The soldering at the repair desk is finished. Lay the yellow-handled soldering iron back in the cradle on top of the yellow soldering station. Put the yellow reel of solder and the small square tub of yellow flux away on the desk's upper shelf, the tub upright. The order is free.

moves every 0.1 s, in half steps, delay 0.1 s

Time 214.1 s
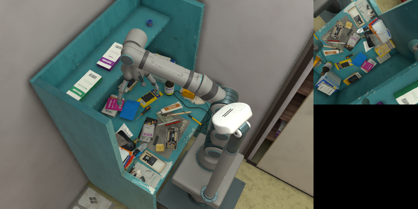C557 R474769453492600494401493513184t500394679i591553679m409553679e569740415

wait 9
R503502501t500501500i499500500m501500500
R511516505503496501500t500512500i490494500m510494500
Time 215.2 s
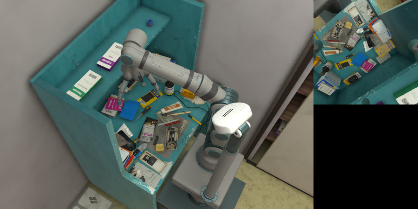C557 R474769453492600494401493513184t500395679i591553679m409553679e569740415

R521534510506492501500
R537560516508488502500t500510499i491495499m509495499
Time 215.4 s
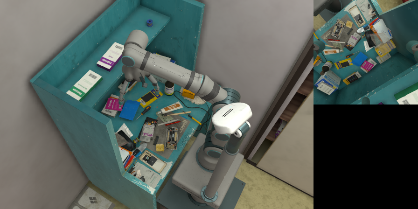C557 R476773454492600496401492510171t500405679i582548680m418548680e572740414

R551578521511484502500t500507499i491495499m509495499
R556586525514482503500t500506500i490494500m510494500
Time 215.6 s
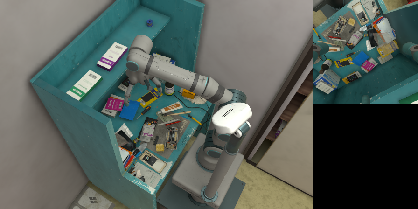C557 R482782457491600499400491503160t500409679i578545679m422545679e580740411

R557588524514482503500t500506500i490494500m510494500
R557588524514482503500t500506500i489494500m511494500
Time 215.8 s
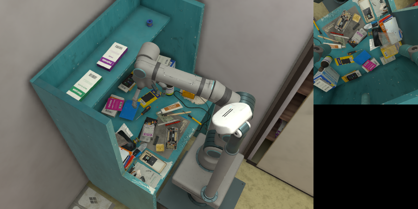C557 R487789459490599502401490498150t500412679i573542679m427542679e585741410

R557588524514482503500t500507500i490494500m510494500
R557588524514482503500t500508500i490494500m510494500
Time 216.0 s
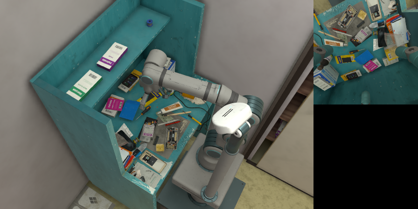C557 R493799462488599506401489490137t500417679i566538679m434538679e592742407

R559588525514482503500t500509500i490494500m510494500
R557588527514482503500t500509500i490494500m510494500
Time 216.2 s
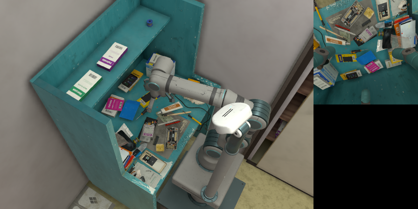C557 R501812465486598511403488480121t500424679i558534679m442534679e602746402

R556588525513482501500t500509500i490494500m510494500
R557588524512482499500t500509500i490494500m510494500
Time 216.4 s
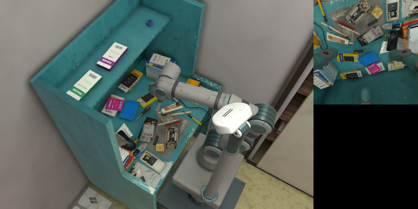C557 R507822468484598515404489473107t500429679i552530679m448530679e607748398

R559588525510482500500t500509500i490494500m510494500
R559588525507482500500t500512500i490494498m510494498
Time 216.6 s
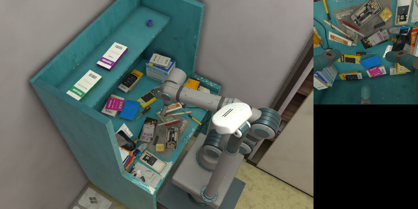C557 R514832471483597517407489465094t500435679i546526679m454526679e610750394

R557586527505482497500t500512500i489494493m511494493
R557586527504482495500t500512500i490495489m510495489
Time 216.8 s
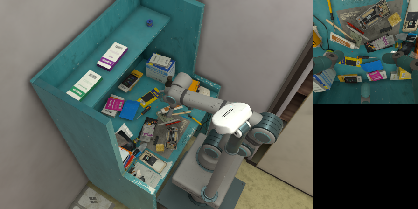C557 R518839473482597517409490460082t500441679i541524678m459524678e610751392

R557586527501482494500t500512498i489494485m511494485
R557586527500484493500t500512493i496498493m504498493e456498492
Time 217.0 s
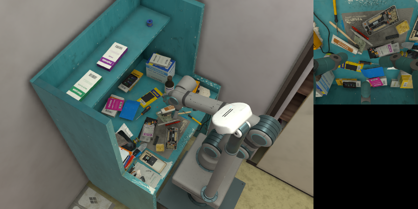C557 R526851477482597516413492452062t500451678i532519667m468519667e605751388

R557584527499484491500t500511489i497498494m503498494
R557582527496482491500t500511487
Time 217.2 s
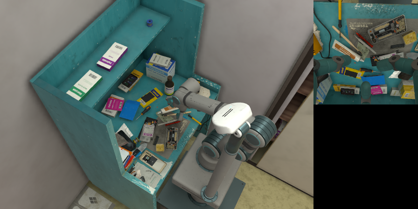C557 R533861480484598514416494446053t500460672i530517663m470517663e599750388

R558586528494482487500t500508493i498498497m502498497
R556586529494482487500t500506500i491495494m509495494
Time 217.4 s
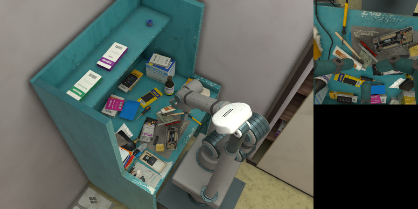C557 R539871483487599510420496441046t500466664i528516661m472516661e591748393

R556584529494482487500t500498502i500500499m500500499
R558584528494482487500t500500496i501501501m499501501
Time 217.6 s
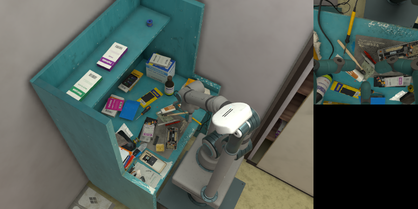C557 R544878485490599508423497436039t500468666i524514658m476514658e587747397

R555582528495482489500t500503495i498499499m502499499
R549574525495484489500t500501496i502501502m498501502
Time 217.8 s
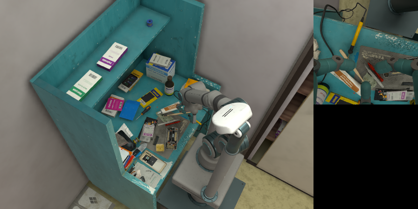C557 R552890489494600503429498430041t500468662i526515659m474515659e576746411

R542564522496488491500
R531546517497492492500
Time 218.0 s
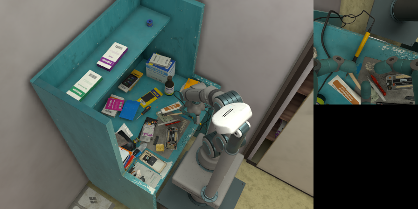C557 R557897491498600501433499426043t500468661i527515661m473515661e572747420

R520528511499494496500
R507512507
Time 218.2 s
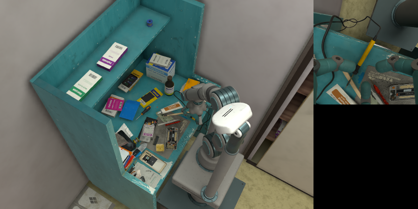C557 R560901492499600500434499425045t500467661i528516661m472516661e571748424

R502504503
hold
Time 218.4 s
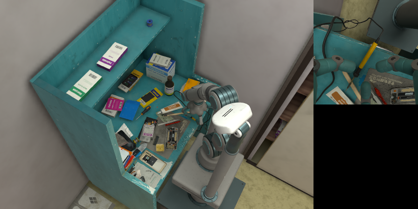C557 R560901493499600500435500424045t500467661i528516661m472516661e571749424

hold
R499516498t500504500i496498500m504498500
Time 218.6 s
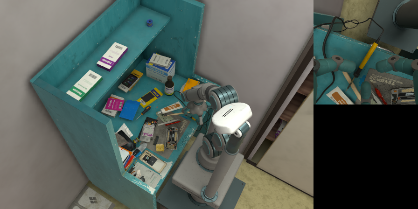C557 R560901493499600500435500424045t500467661i528516661m472516661e571749424

R498534497
R498540497t500504500
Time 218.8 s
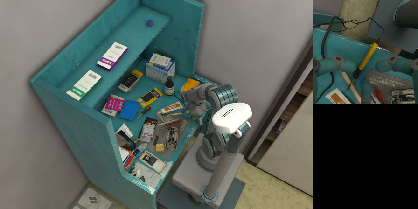C557 R560904492500600500435500424041t500470661i526515661m474515661e570749426

R499536498t500502499i498499498m502498498
R500532500t500501500i499499500m501499500
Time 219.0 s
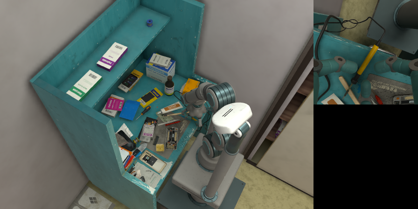C557 R560909492500600500435500424036t500472661i524514661m476514661e568751431

R502528499
R500516500
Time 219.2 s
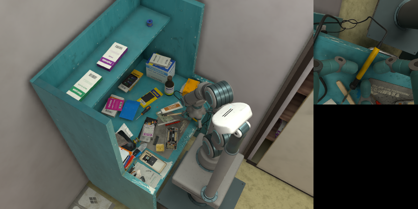C557 R560912492500600500435500424035t500472661i524514661m477513660e566752434

hold
Rm499500501
Ri500501500
Rt500505500i496498500m503498501
hold
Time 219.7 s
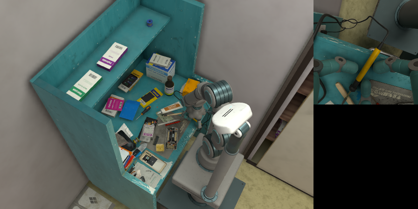C557 R559913492499600500435500424034t500473661i523513661m477513660e566752434

Rt500504500i496498500
Rt500504500i496498500m504497500
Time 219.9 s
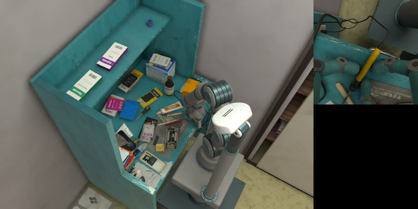C557 R559913492499600500435500424027t500477660i520512660m480512661e566752434

Rm504497500
Rt500504501i496498501
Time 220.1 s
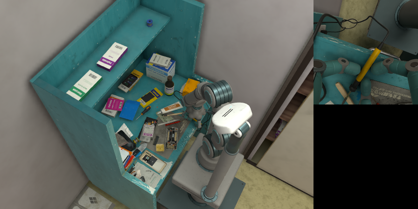C557 R559913492499600500435500424024t500478660i519511660m481511661e566752434

Rt500504501i497498501m504498501
Rt500499501i496498501m504498501
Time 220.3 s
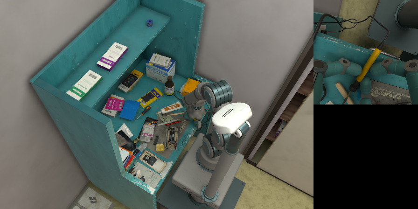C557 R559913492499600500435500424019t500481660i517510660m483509660e566752434

Rt500498500i501500500m504497500
Rm505497500
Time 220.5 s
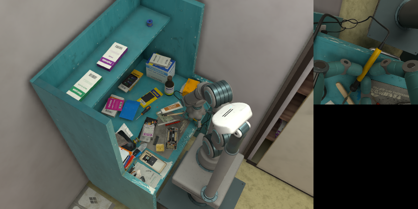C557 R559912492499600501435500424015t500481661i515509661m486509661e566752434

Rt500502499i498499499m501499499
Rt500505498i494497497m502498497
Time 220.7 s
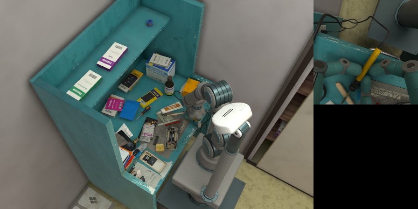C557 R559913492499600501435500424015t500480661i515509660m487508661e566752434

R502502496499500498500t500507496i492495495m505497495
R501502497m506496495
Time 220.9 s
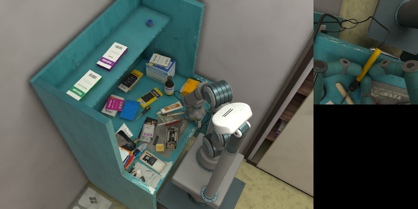C557 R559913492499600501435500424013t500481660i513508660m488508660e566752434

Rt500506497
R500496500i496496496
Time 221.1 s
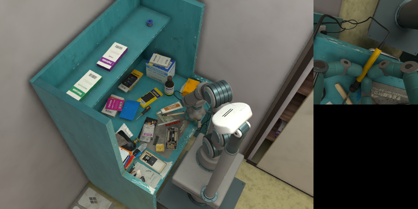C557 R560913492500600500435500424009t500482659i511508658m490508659e566752434

R500488500i496496497m504496496
R499474503500498500500
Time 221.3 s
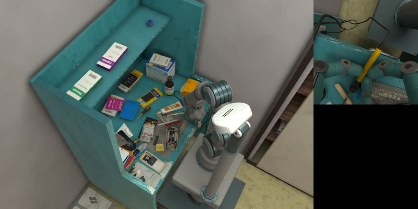C557 R560913492500600500435500424009t500482660i510508658m490508658e566752434

R500458507502496499500
R501434512503492498500
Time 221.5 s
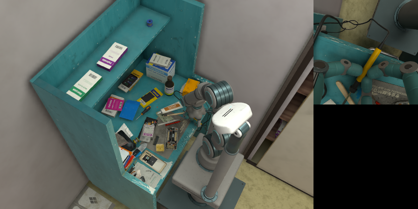C557 R560909492500600501435500424008t500482660i510508658m491508658e568750429

R500416514502490496500
R500410524504490495500
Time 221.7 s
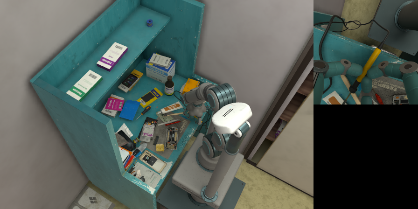C557 R560901494501600502438502422008t500482660i510508658m491508658e571748422

R501416533504488495500
R501430555504488495500
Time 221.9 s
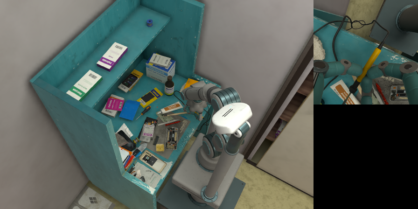C557 R560891497503600504441505419008t500482660i510508658m491508658e574746417

R502446574504488495500
R502468588504488495500
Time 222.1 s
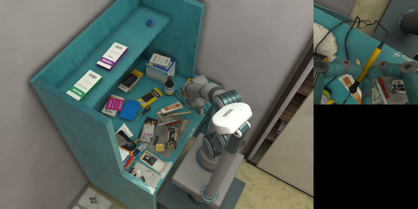C557 R560884504504600506445507417008t500482660i510508658m491508658e573746419

R502486595505488494500
R503496597505490494500
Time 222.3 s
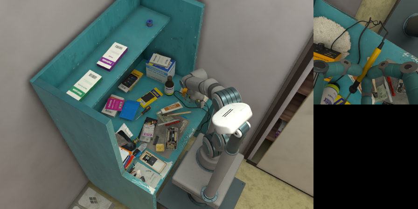C557 R560881514506600507449509414008t500482660i510508658m491508658e570747426

R502498598505490497500
R502500598505490497500
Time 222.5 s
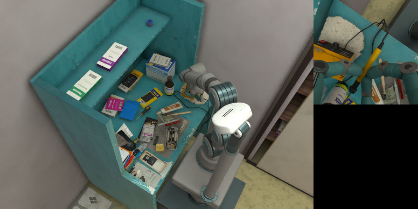C557 R561881525507599509453511413008t500482660i510508658m491508658e568749434

R503502597507490495500
R503504593507490495500
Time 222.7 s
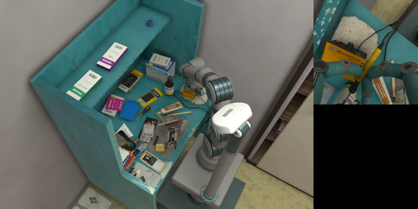C557 R561881536508599510457513411008t500482660i509508658m491507658e566751442

R503508583507490495500
R502518564
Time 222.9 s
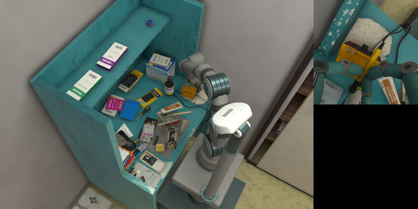C557 R562881546509599512460515409008t500482660i509508658m491507658e565754449

R500526543504496499500
R501528526
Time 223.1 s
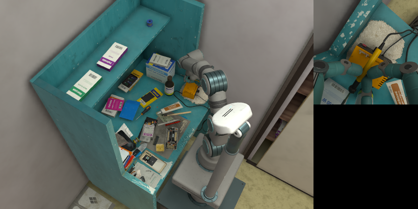C557 R562884552510599513462516409008t500482660i509508658m491507658e564757454

R500524514
R499514506
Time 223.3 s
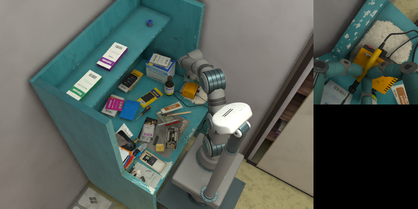C557 R562887555510598514463517409008t500482660i509508658m491507658e563758456

hold
R500500500
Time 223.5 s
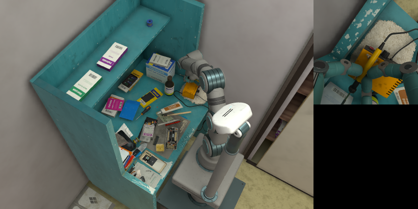C557 R562888555510598515463517409008t500482660i509508658m491507658e563758456

hold
hold
R497506499500498500500
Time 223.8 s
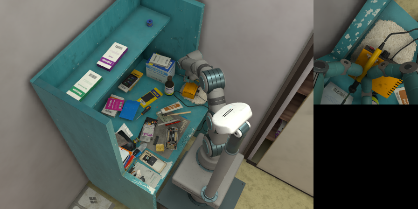C557 R562888555510598515463517409008t500482660i509508658m491507658e563758456

R494514499500496500500
R496516498
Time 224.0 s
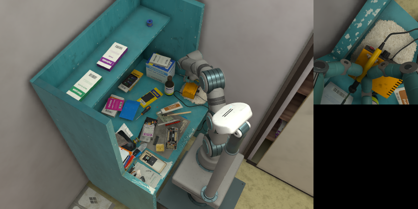C557 R561889555509598515464517408008t500482660i509508658m491507658e563759457

R499516498
R500516500
